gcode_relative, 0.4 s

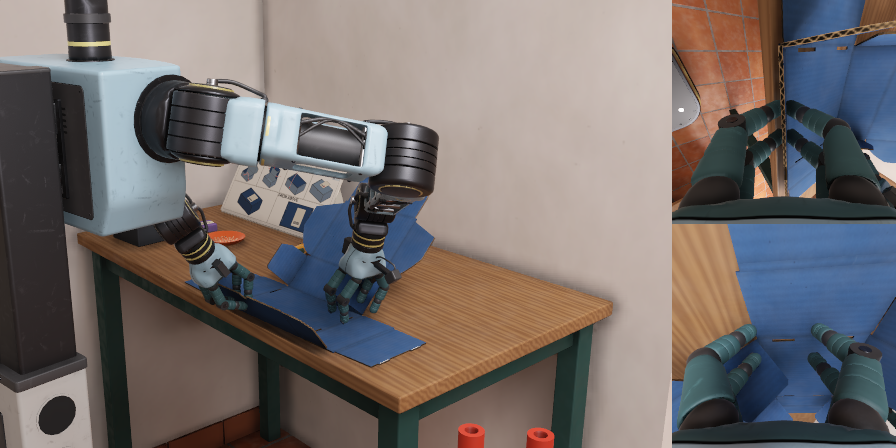R 480 -145 37, 3 26 -97, -99 13 0, 56, tips 19 -36 131, 19 36 132, -19 36 131, -19 -35 131. L 347 31 42, 56 -7 -82, 82 -10 57, 0, tips 19 7 130, 19 -6 130, -19 -4 130, -19 8 130. Base. Camera -605 -1077 611, 71 64 -28, 67 -74 0

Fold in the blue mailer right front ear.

T1 G91 G1 X-46.2 Y-68.2 Z1.1 A0.0 B0.0 C0.0 S55.8
T2 G91 G1 X-0.2 Y-0.5 Z0.1
